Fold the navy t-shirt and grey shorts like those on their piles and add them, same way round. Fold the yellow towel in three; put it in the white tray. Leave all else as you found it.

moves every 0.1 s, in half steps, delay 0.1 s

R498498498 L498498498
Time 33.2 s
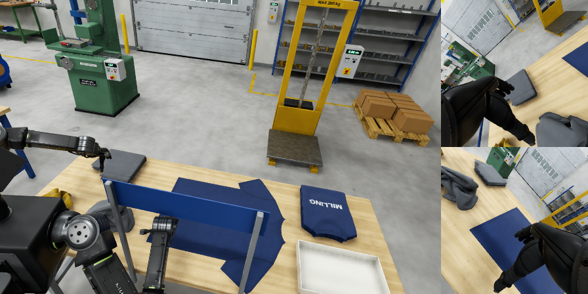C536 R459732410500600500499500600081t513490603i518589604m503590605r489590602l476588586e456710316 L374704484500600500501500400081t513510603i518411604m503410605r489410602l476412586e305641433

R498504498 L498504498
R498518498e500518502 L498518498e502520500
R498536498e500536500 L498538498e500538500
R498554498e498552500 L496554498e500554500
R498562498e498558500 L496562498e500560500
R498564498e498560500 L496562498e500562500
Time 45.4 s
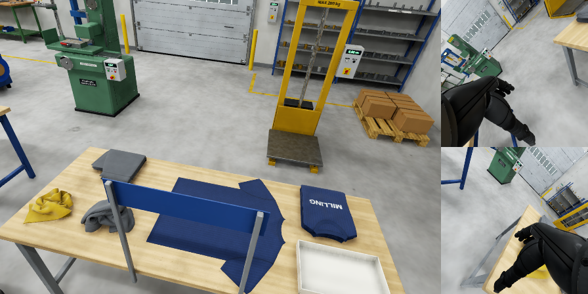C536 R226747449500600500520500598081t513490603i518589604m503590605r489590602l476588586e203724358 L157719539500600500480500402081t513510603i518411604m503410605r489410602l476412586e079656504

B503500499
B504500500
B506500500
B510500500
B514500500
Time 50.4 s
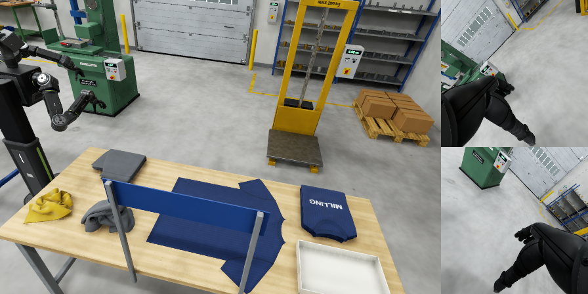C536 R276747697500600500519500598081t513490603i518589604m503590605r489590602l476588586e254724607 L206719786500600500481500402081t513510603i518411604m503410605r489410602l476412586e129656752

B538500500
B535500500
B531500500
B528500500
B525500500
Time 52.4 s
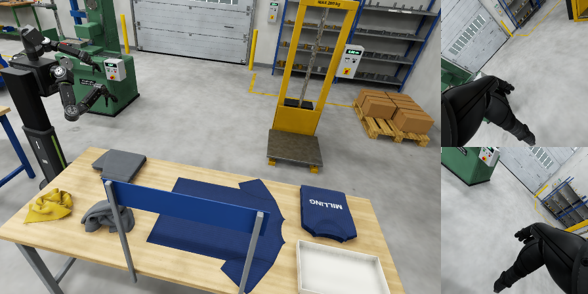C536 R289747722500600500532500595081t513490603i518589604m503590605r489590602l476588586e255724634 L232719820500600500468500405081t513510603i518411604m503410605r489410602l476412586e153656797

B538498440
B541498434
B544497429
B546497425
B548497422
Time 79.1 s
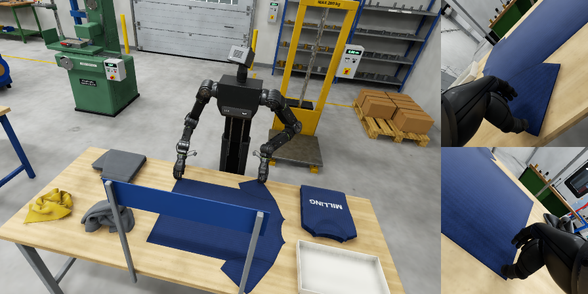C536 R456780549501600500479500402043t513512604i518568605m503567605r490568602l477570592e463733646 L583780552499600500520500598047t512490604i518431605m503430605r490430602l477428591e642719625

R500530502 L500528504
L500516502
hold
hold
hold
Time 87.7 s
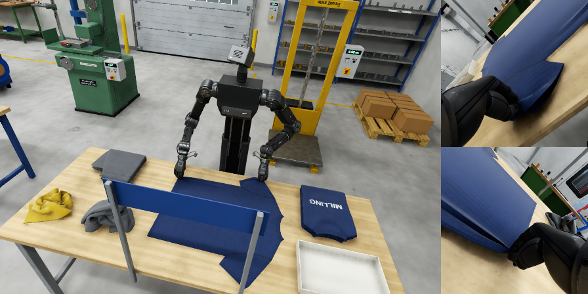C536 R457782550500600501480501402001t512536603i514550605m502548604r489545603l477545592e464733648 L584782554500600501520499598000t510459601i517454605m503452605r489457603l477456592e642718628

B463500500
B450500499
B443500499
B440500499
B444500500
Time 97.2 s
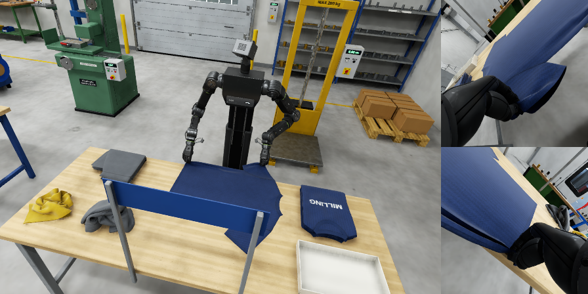C536 R465781591500600501480501402001t512535603i514550605m502548604r489544602l477545592e472733688 L592780594500600501520499598000t510459601i517454605m503452605r490457603l477456592e651718667

R498484498506500499500 L497444486504500498500
R498482498508500499500 L496432478
R498482496508500499500 L494428471504500498500
R498482496510500497500 L493428467506500499500
R498484496510500497500 L491428463
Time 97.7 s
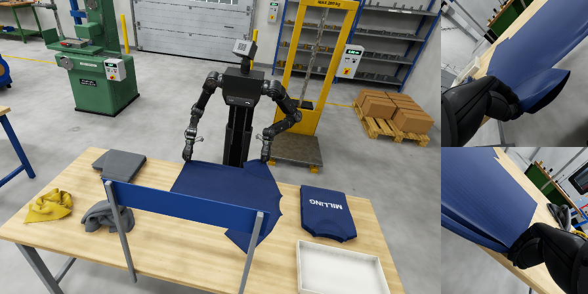C536 R465778590501600506480506402001t512535603i514550605m502548604r489544602l477545592e470733685 L591768590501600504520496598000t510459601i517454605m503452605r490457603l477456592e653718661

R498484496512500497500 L490432457504500498500
R498486498512500497500r500499500 L488434451504500498500
R498486496512500497500 L487438445
R498486496512500497500 L485442440504502500500e491504415
R498488496512500497500 L485448438504502500500e498492405
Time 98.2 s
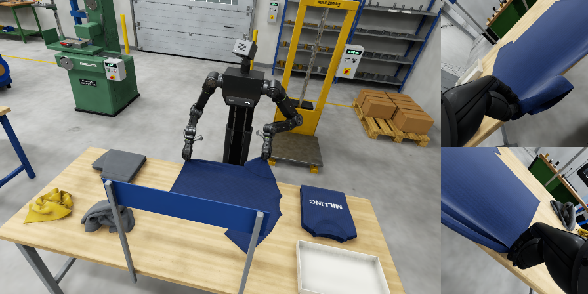C536 R465776590503599514480514403001t513535603i514550605m502548604r489544603l477545592e468732681 L589756580501600507520493598000t510459601i517454605m503452605r490457603l477456592e651720648

R498490496512500499500 L485456440e515470393
R500494498510500499500 L488466449502500500500e521460401
R500494498 L492474459e519460419
R500496502504500498500 L496484476502498500500e513472449
L499490488
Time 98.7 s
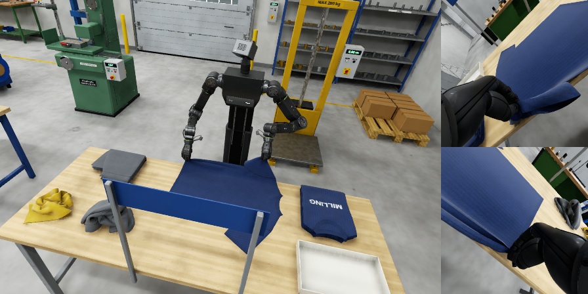C536 R465775589504598520480520404001t513536603i514550605m502548604r489543602l477545592e467732677 L587750570502600508520491598000t510459601i517454605m503452605r490457603l477456592e654715631

L500494498500500500500
hold
L500498502
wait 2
B501500500
B509500500
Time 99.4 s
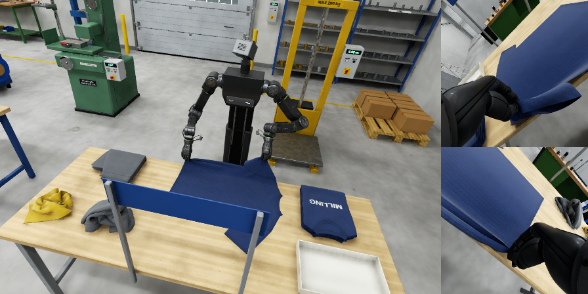C536 R464774589505598521481521404001t513536603i514550605m502548604r489543602l477545592e467732677 L587749570502600508520491598000t510459601i517454605m503452605r490457603l477456592e654714629

B522500500
B535500500
B540500500
B538500500
B528500500
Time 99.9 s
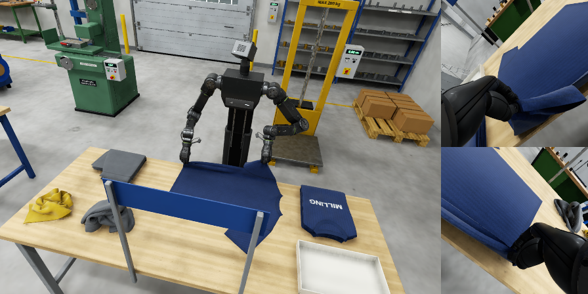C536 R461775575505598521481521404001t513536603i514550605m502548604r489543602l477545592e464732662 L584749555502600509520491598000t510459601i517454605m503452605r490458603l477456592e651714614

hold
R503492514
Ri503481492
hold
hold
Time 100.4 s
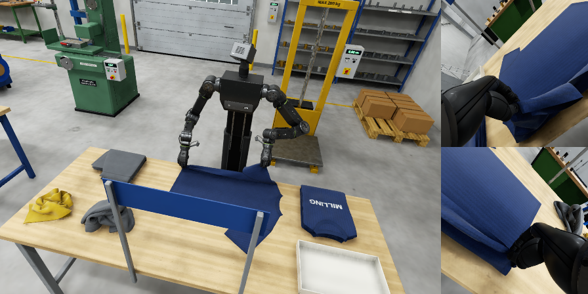C536 R461774572504598520481520404001t513536603i513550605m502548604r489543602l477545592e463732659 L583748553502600508520492598000t510459601i517454605m503452605r490458603l477456592e650714611

hold
hold
hold
Rt504527484
hold
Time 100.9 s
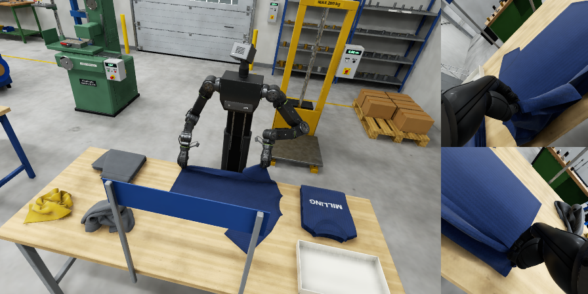C536 R460774570505598521481521404001t513536603i514550605m502548604r489543602l477545592e463732659 L583749551502600508520491598000t510459601i517454605m503452605r490458603l477456592e650714611

hold
hold
hold
hold
hold
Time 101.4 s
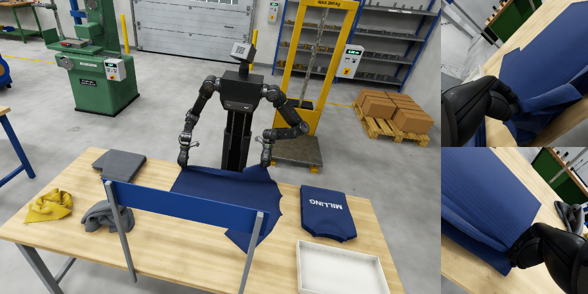C536 R460774570505598521481521404001t513536603i514550605m502548604r489543602l477545592e463732658 L583749551502600509520491598000t510459601i517454605m503452605r490458603l477456592e650714611

hold
hold
hold
hold
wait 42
R500500500502500500500 L497500492502500500500e497496484
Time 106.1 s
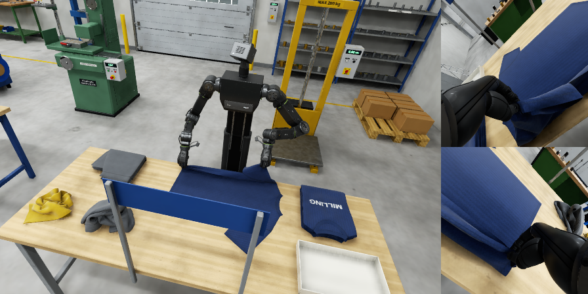C536 R460774570505598521481521404001t513536603i514550605m502548604r489543602l477545592e463732658 L583749551502600508520491598000t510459601i517454605m503452605r490458603l477456592e650714611

R500502498506500499500e485494487 L494500479504500498500e495492467
R499504494510500499500e476490476 L490502459508500499500e489486447
R497506492514500497500 L487506445510500497500e480486434
R495508490516500497500e473486462 L484510432512500497500e470488427
R497508488518500496500e470484455 L482516426514500497500e462490426
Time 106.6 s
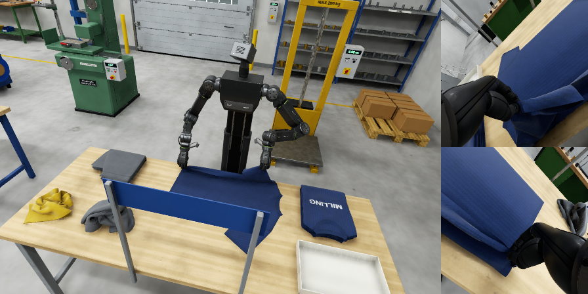C536 R460775569506596527481528406001t513536603i514550605m502547604r489543602l477545592e460731654 L581750543503599514520486597000t510459600i517454605m503452605r490458603l477456592e647712601

R499506486520500496500e456474450 L483520424516500497500e458488426
R497508488520500496500e444462449 L482524426516500497500e456486428
R495508490520500496500e442458449 L484526430514500497500e458482432
R493510493520502496500e450460451 L484528434514500497500e457482436
R494508495518502496500e462466456 L485534438512500497500e457482440
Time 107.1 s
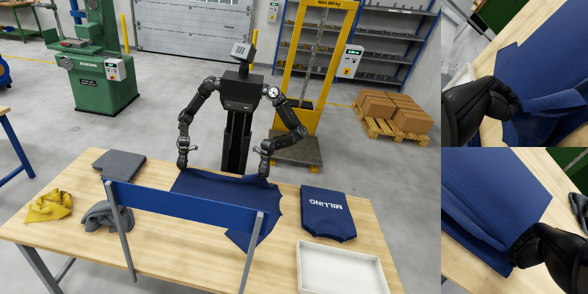C536 R460777567508591540482541410000t513536603i514550605m502547604r489543602l477545592e450725645 L577755529505597525520474595000t510459600i517454605m503452605r490458603l477456592e639709588

R496508496516502497500e473472460 L485540440512500497500e455482444
R497508494514500497500e479476462 L487548445512500497500e455480446
R499510494512500497500e485478463 L489554445512500499500e448484451
R497510494512500497500e487480465 L490562449512500497500
R498510496512500497500e489480465 L490566451512498497500
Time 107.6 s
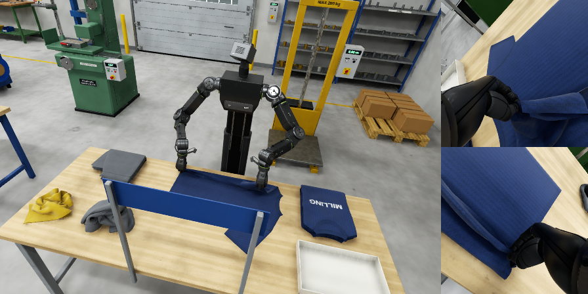C536 R459779566510587549482550415000t514536603i514550605m502547604r489543602l477545592e446720638 L574765518507594534519465592000t510459600i517454605m503452605r490458603l477456592e630706578

R498508496512500497500e493482465 L490568459510500497500
R498508498512500497500e495484469 L491566465508500499500
R498506498510500499500e496488474 L494558473506500499500
R498504500508500499500 L496548482506500499500
L499530490
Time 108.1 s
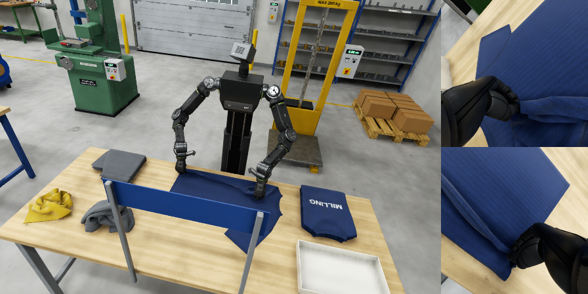C536 R459781565511582556483557419000t514536603i514550605m502547604r489543602l477545592e444717633 L573777511508591541519458589000t510459600i517453605m503452605r490458603l477456592e617708573

hold
hold
L500500502498500500500
hold
hold
